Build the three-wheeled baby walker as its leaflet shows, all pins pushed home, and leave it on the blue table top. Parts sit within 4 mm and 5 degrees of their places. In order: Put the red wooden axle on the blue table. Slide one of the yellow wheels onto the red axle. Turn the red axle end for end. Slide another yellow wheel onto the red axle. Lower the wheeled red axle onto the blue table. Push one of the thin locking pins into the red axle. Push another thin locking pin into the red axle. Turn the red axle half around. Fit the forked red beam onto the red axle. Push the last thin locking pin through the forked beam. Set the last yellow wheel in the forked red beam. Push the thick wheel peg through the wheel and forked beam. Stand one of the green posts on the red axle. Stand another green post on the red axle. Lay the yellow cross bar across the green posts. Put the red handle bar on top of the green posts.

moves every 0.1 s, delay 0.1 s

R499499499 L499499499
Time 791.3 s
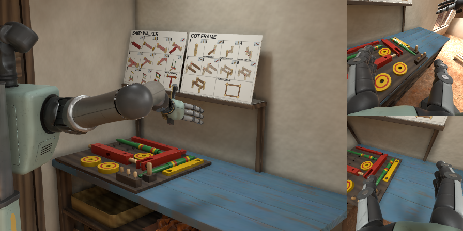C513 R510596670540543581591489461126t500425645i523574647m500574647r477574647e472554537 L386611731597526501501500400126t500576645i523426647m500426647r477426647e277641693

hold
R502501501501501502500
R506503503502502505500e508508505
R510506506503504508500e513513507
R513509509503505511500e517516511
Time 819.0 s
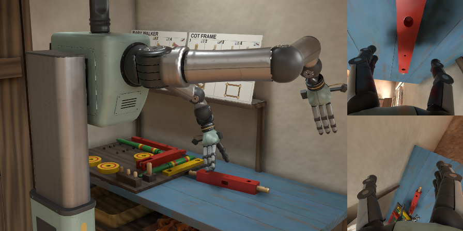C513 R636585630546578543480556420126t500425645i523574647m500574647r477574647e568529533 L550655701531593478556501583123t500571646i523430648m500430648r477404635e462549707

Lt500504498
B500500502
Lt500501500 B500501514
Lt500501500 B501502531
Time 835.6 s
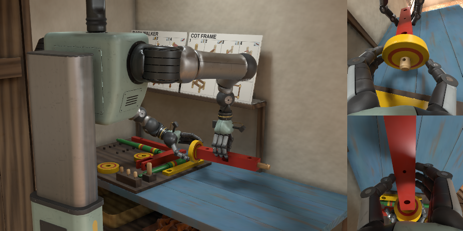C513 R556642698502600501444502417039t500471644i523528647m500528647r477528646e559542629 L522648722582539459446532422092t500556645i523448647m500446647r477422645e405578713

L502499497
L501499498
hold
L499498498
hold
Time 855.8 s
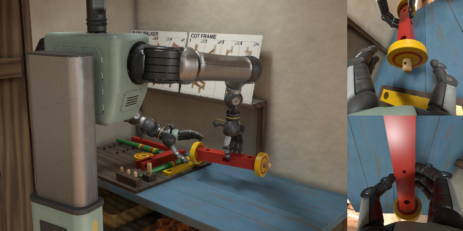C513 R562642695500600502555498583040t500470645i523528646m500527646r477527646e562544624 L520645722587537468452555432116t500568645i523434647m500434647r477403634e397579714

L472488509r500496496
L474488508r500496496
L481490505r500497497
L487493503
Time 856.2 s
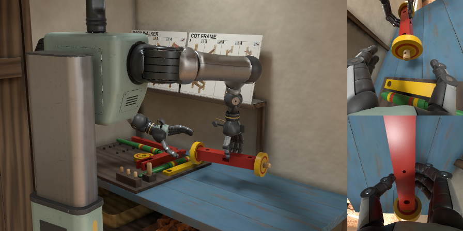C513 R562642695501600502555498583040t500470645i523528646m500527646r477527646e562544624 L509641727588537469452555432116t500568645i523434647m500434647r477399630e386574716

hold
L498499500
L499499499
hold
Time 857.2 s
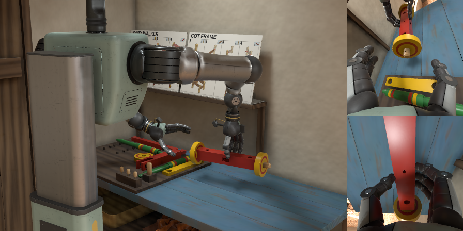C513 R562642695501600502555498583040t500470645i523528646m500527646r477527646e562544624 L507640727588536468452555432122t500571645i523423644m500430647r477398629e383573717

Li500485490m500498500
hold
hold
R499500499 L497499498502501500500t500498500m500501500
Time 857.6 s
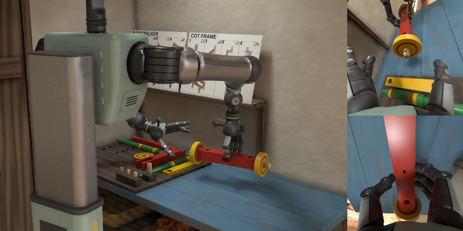C513 R562642695501600502555498583040t500470645i523528646m500527646r477527646e562544624 L507640727588536468452555432126t500575645i523398629m500426646r477398629e383573717

R499504499 L495499497505502501500t500495500m500505500
R498510499500500500500 L491499496510503501500t500492500m500508500
R498514499499500499500 L487499495514504501500t500490500m500510500
R498517498 L484500494517505501500t500489500m500510500
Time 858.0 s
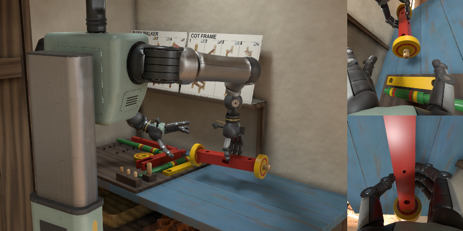C513 R562645695501600502555498583040t500470645i523528646m500527646r477527646e561546625 L505640727586540469450560438122t500571645i523397629m500431647r477398629e382571717

R498518498499501499500 L483500493517506501500t500491500m500510500
R498517499499501499500 L483499492517506502500t500493500m500511500
R498515499499500500500 L482500492517506502500t500494500m500511500
R499512499499500500500 L481500492517507502500t500494500m500511500
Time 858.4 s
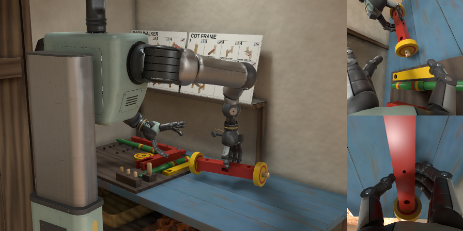C513 R562654695502600499556499583040t500470645i523528646m500527646r477527646e558551628 L498640724583549473444572459098t500560645i523397629m500444647r477398629e375566719

R499509498 L480501491516507502500t500493500m500511500
R499506499 L478500491516508502500t500493500m500512500
R499504499 L477501490516508503500t500492500m500512500e490485502
R499502499 L477500491516508503500t500491500m500512500e489485501
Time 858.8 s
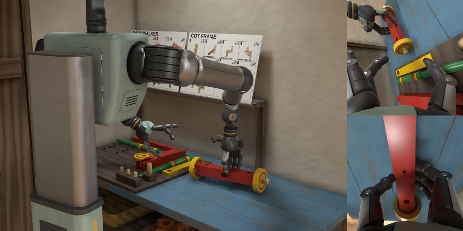C513 R562659695502600498556500583040t500470645i523527646m500527646r477527646e556554630 L489641721579557478439578485078t500553646i523397629m500457647r477398629e368561719

R499501498 L477500491516508503500t500491500m500511500
L476501490516509504500t500491500m500512500
L478501490516509504500t500491500m500505500
L477501490515509504500t500491500m500505500
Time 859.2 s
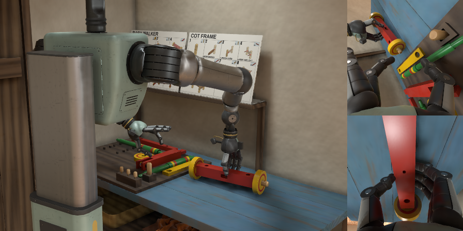C513 R561661695502600498556500583040t500470645i523527646m500527646r477527646e555555630 L479642718574565484436576513055t500544646i523397629m500471647r477398629e361555718

L478501490514509504500t500490500
L477501490515510504500t500489500
L477501490515511504500t500495499m500502499
L477501490514511505500t500493498i500502502m500511497r500502502
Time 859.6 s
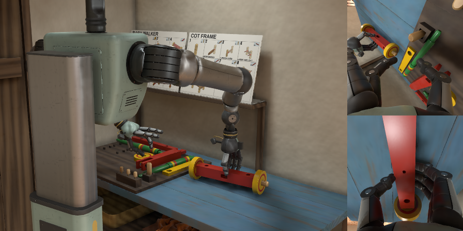C513 R561661695502600498556500583040t500470645i523527646m500527646r477527646e555555630 L469643714568573490435566539040t500533646i523397629m500476647r477398629e355551717

L477501490514511506500t500497499i500500499m500500499r500499500
L477501490513511506500t500495500m500498501
L478500490513511505500t500494499i500501501m500504499r500502502
L479500491513511505500t500500501i500498498m500497501r500501500
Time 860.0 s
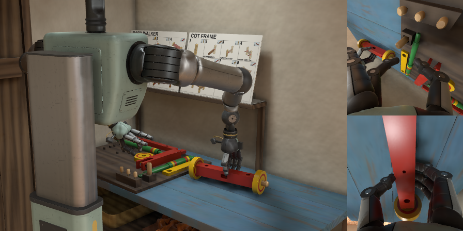C513 R561661695502600498556500583040t500470645i523527646m500527646r477527646e555555630 L458644710561579495439550562032t500528645i523400631m500479646r477397629e349548714

L479501490513511506500t500499500m500499500
L481501491513512506500i500497497m500495501r500498498e497495498
L482501492512512506500i500496496r500498498e497494499
L483501493512512507500i500496496
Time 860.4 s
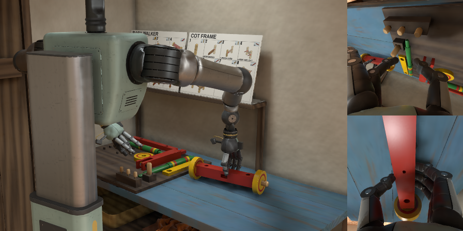C513 R561661695502600498556500583040t500470645i523527646m500527646r477527646e555555630 L449645707554584502449531580031t500526645i523400632m500478646r477401632e344546712

L484501492512512507500
L485500492511512507500
L486502493510512507500r500497498
L490507495509510506500
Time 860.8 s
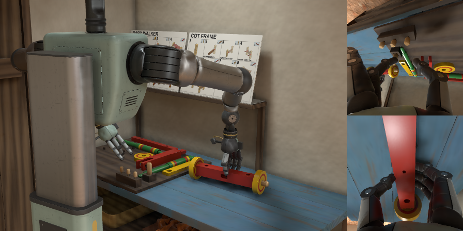C513 R561661695502600498556500583040t500470645i523527646m500527646r477527646e555555630 L442645704546588508463511592032t500526645i523400632m500476646r477402633e343545711

L496513497506506504500r500496496
L500515498503503502500
L503515499
L502509500
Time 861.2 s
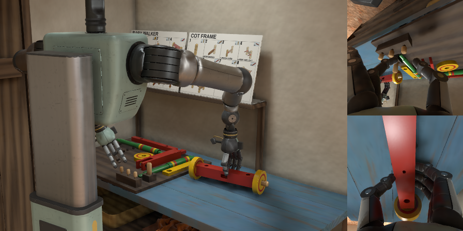C513 R561661695502600498556500583040t500470645i523527646m500527646r477527646e555555630 L439650703541590511473500596032t500526645i523400632m500476646r477399630e345547712

hold
hold
hold
L503504497501500501500
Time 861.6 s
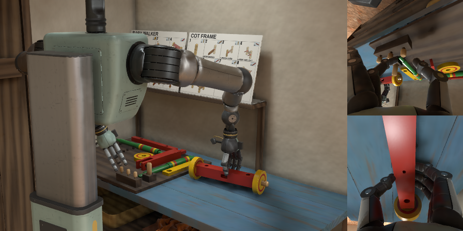C513 R561661695502600498556500583040t500470645i523527646m500527646r477527646e555555630 L440653704541590512473500596032t500526645i523400632m500476646r477398629e346548713

L506510496502499502500
L506513497
L504513499
L502510499
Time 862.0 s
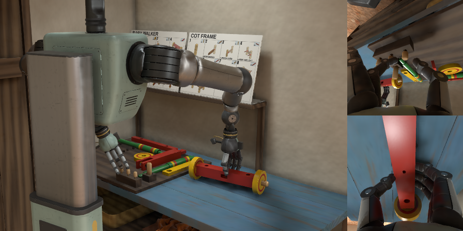C513 R561661695502600498556500583040t500470645i523527646m500527646r477527646e555555630 L442657703540591513472498596032t500526645i523400632m500476646r477398629e350551715

L501505499
L500502499
hold
hold
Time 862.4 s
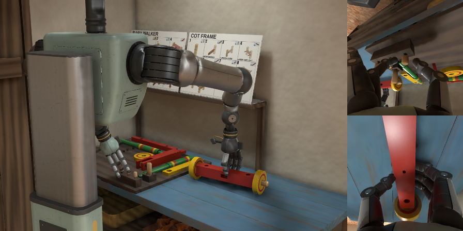C513 R561661695502600498556500583040t500470645i523527646m500527646r477527646e555555630 L443660703540591513472498596032t500526645i523400632m500476646r477398629e352553715

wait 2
Lt500499500i500497497m500501500
Lt500496500m500505500
hold
Lt500496500m500505500
Lt500496500m500505500
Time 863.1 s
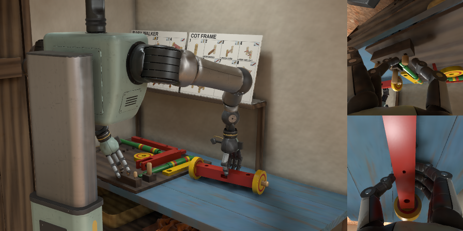C513 R561661695502600498556500583040t500470645i523527646m500527646r477527646e555555630 L443660703540591513472498596025t500523645i523401632m500480646r477398629e352553715

Lt500496500m500505500
Lt500496500m500505500
Lt500496500m500505500
Lt500496500m500505500
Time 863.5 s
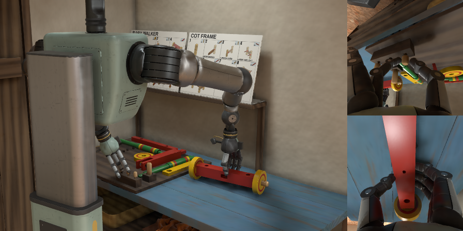C513 R561661695502600498556500583040t500470645i523527646m500527646r477527646e555555630 L443660703540591513472498596015t500519645i523401632m500485646r477398629e352553715

Lt500496500m500505500
Lt500497499i500497497m500506497r500501501
Lt500489495i500500499m500518491r500504503
Lt500482491i500503502m500528484r500506505
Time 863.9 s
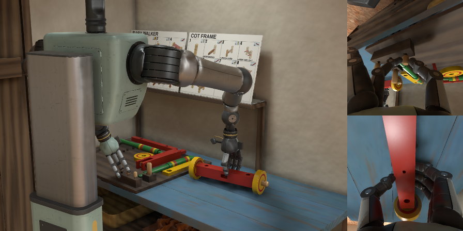C513 R561661695502600498556500583040t500470645i523527646m500527646r477527646e555555630 L443660703540591513472498596011t500517645i523401633m500488647r477398629e352553715

Lt500480490i500505504m500530483r500506505
Lt500479490i500504503m500531482r500506505
Li500503502r500506505
Lm500532481r500507504
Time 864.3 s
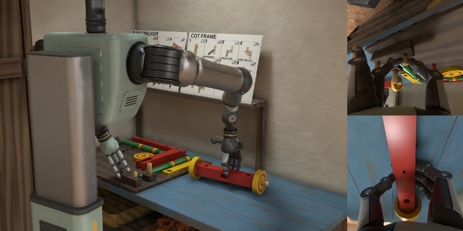C513 R561661695502600498556500583040t500470645i523527646m500527646r477527646e555555630 L443660703540591513472498596009t500515644i523409639m500489646r477405635e352553715

Lt500479490i500501500r500507504
Lr500507504
Lr500507504
L499495499r500507504e503495502
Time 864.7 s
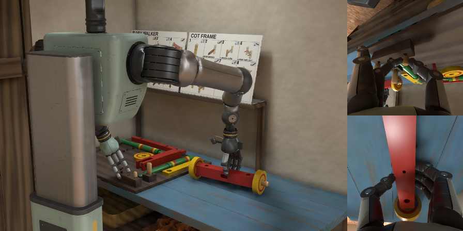C513 R561661695502600498556500583040t500470645i523527646m500527646r477527646e555555630 L443660703540591513472498596008t500515644i523415643m500489646r477413640e352553715

L499489499r500507503
L500480500r500506503
L500472500
L503468501500501501500
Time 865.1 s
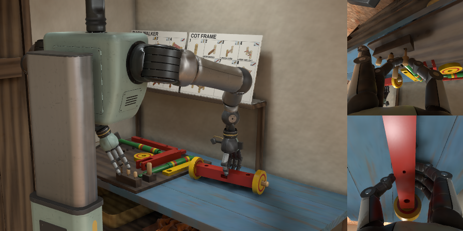C513 R561661695502600498556500583040t500470645i523527646m500527646r477527646e555555630 L443654703540591513472498596008t500515644i523416643m500489646r477421644e351550715

L508470504500504501500
L520473510500508501500
L531477517500512502500
L541480521500515502500e542484519
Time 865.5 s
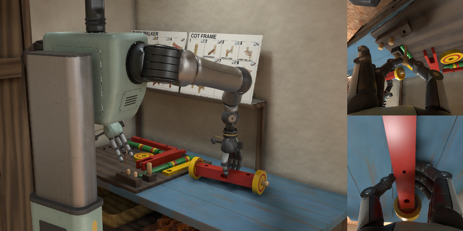C513 R561661695502600498556500583040t500470645i523527646m500527646r477527646e555555630 L449641706540591510480498598008t500515644i523416643m500489646r477423645e352544717

L546483522500517502500
L547486520500518502500
L549487519500518501500
L550489517500517501500
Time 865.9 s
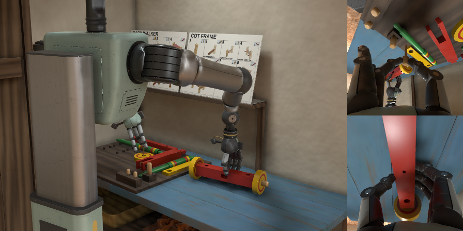C513 R562661695502600498556500583040t500470645i523527646m500527646r477527646e555555630 L469635716538592499506498600008t500515644i523416643m500489646r477423645e371538724

L552491516500516500500e556493507
L552494514500516500500e557494503
Re496499506 L551495513500516499500e555498498
L552496512500515499500e558502495
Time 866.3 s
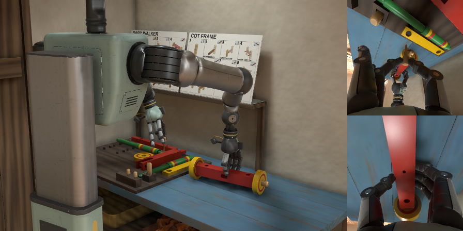C513 R562661695502600499556500583040t500470645i523527646m500527646r477527646e556555630 L492632722536592489531499595008t500515644i523416643m500489646r477423645e394535726

L551500509500514499500e561503490
L549506502500513499500
L543512496500511498500
L528522491500508498500
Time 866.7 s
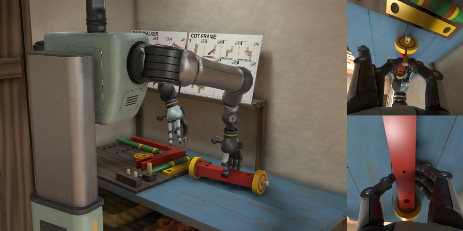C513 R562661695502600499556500583040t500470645i523527646m500527646r477527646e556554630 L515633724534592480551500586008t500515644i523416643m500489646r477423645e419536721

L513527491501504499500
L504524494
L499515498
L498508499
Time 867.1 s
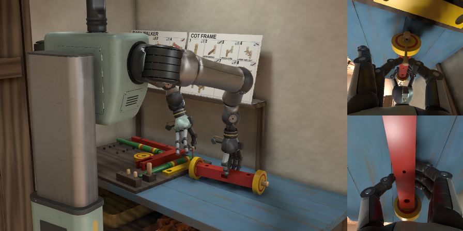C513 R562661695502600499556500583040t500470645i523527646m500527646r477527646e556554630 L521644721534592478556499583008t500515644i523416643m500489646r477423645e430543716

hold
hold
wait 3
L497499500
hold
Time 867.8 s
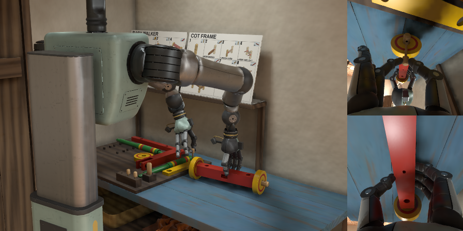C513 R562661695502600498556500583040t500470645i523527646m500527646r477527646e556554630 L521645721534592479555499583008t500515644i523416643m500489646r477423645e430545716

hold
hold
hold
L499500499499500500500
L499501500
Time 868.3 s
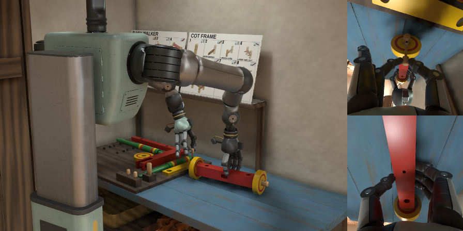C513 R562661695502600498556500583040t500470645i523527646m500527646r477527646e556554630 L520645722534592479555499583008t500515644i523416643m500489646r477423645e430545716

R499498499 L499503500499500499500
L499504500499500499500
L498504500499500499500
L499504500
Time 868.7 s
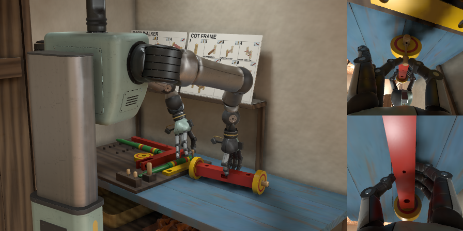C513 R562661695502600498556500583040t500470645i523527646m500527646r477527646e556554630 L520647722535591477555500583008t500515644i523416643m500489646r477423645e431546715

L499504500
L499504499
L499504499
Rt500525491 L498505499499500500500
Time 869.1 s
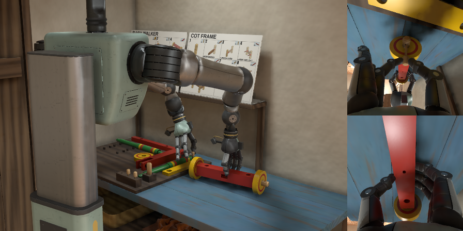C513 R562661695502600499556500583040t500470645i523527646m500527646r477527646e556554630 L521650722535591477555500583008t500515644i523416643m500489646r477423645e431548715

L498505499
L499504499
L499504499
L498504499
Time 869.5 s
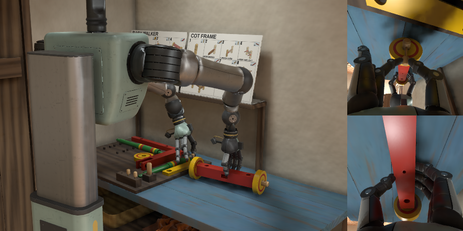C513 R562661695502600498556500583039t500470645i523527646m500527646r477527646e556554630 L521652722535590476555501583008t500515644i523416643m500489646r477423645e432550714

L498504499
L499504499
L499505499
L499505499
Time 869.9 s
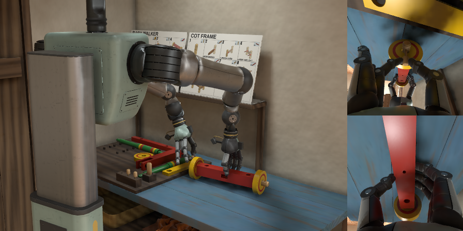C513 R562661695502600498556500583039t500470645i523527646m500527646r477527646e556554630 L521655722535590476555501583008t500515644i523416643m500489646r477423645e433551713

L498504499
L498504499
L498504499
L499504499
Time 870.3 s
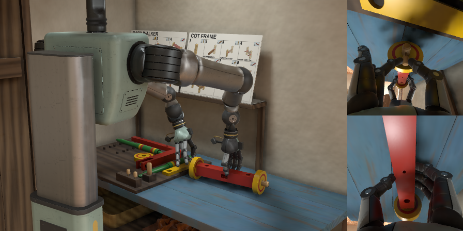C513 R562661695502600498556500583039t500470645i523527646m500527646r477527646e556554630 L521657722535590476555501583008t500515644i523416643m500489646r477423645e433553712

L499505499
L498505498
L498504499
L499503499
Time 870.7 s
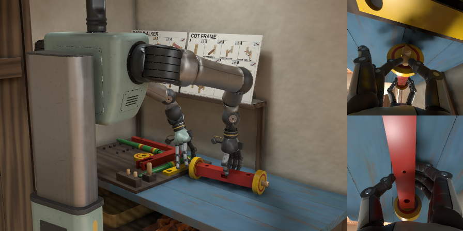C513 R562661695502600498556500583039t500470645i523527646m500527646r477527646e556554630 L520660722535590476555501583008t500515644i523416643m500489646r477423645e434555712

L499501499
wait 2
Lt500486494i500497498m500522489
Lt500497499i500499500m500506498
Lt500501500m500499500
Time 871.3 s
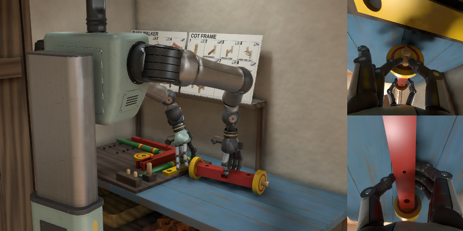C513 R562661695502600498556500583039t500470645i523527646m500527646r477527646e556554630 L521660722535590476555501583009t500515644i523416643m500489646r477423645e435555711

hold
Lt500501500
Lt500501500i500501501m500500499
Lt500504500i500497498m500496500r500495498
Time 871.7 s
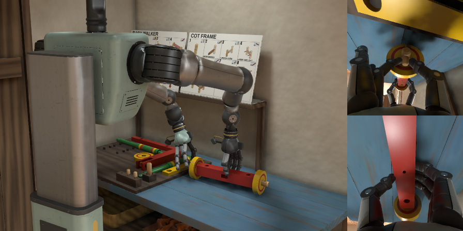C513 R562661695502600498556500583039t500470645i523527646m500527646r477527646e556554630 L521660722535590476555501583013t500517644i523416643m500486646r477423645e435555711

Lt500509500i500491494m500490500r500487493
Lt500510500i500489493m500489500r500486492
Lt500506501i500485489m500493501r500487492
Lt500502501i500490492r500488492
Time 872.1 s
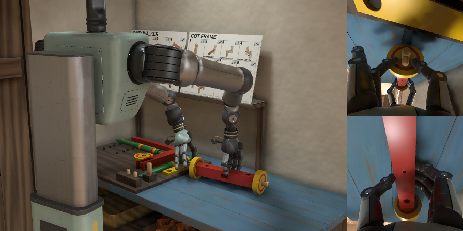C513 R562661695502600499556500583039t500470645i523527646m500527646r477527646e556554630 L521660722535590476555501583030t500525644i523408638m500477646r477411639e435555711

Lr500490493
Li500496496r500493494
Li500497497
Lr500498498
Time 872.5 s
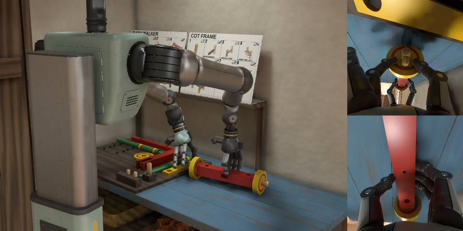C513 R562661695502600499556500583039t500470645i523527646m500527646r477527646e556554630 L521660722535590476555501583032t500526645i523400631m500476647r477400631e435555711

Lr500496496
L498496499i500499499r500496496
L496486500
L494476502
L491470503
